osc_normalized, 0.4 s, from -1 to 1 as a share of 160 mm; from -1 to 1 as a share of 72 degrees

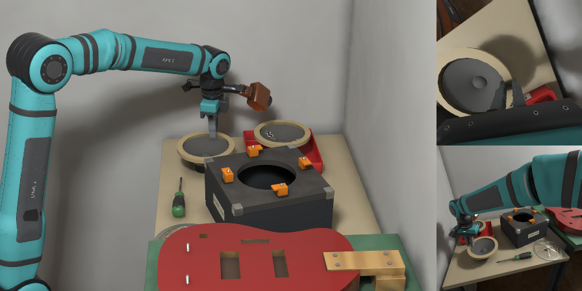R 748 97 839, 3 3 -100, 78 63 4, 13. Base. Camera -357 -1456 1814, 52 72 -47, 81 -59 -2

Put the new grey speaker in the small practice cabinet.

[-0.101, -0.086, 0.131, 0.117, -0.141, -0.001, 1.00, 0.000, 0.000, 0.000]
